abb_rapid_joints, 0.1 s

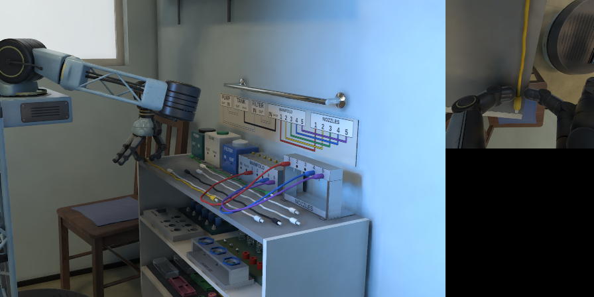R joints 40 103 81 123 75 -90 82, 543 171 9, -2 0 -100, -100 -3 2, 14, tips 0 -20 158, 30 125 157, 0 18 160, -30 122 159. Torso joints 539. Camera -269 -1702 491, 52 83 -21, 85 -53 0
MoveAbsJ [40.4,103.0,81.0,123.2,75.3,-90.0,82.3], vmax, fine, tool0;
g_MoveTo 13.8;
Set_thumb [0.0,-19.6,157.8];
Set_index [30.3,124.9,156.9];
Set_middle [0.0,17.5,160.4];
Set_ring [-30.3,122.2,159.3];
Set_torso [539.0];

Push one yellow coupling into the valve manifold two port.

MoveAbsJ [40.5,103.2,80.5,123.0,74.8,-89.5,82.2], vmax, fine, tool0;
g_MoveTo 9.5;
Set_thumb [0.0,-17.1,157.8];
Set_index [30.3,124.9,157.0];
Set_middle [0.0,14.0,160.3];
Set_ring [-30.3,125.2,157.3];
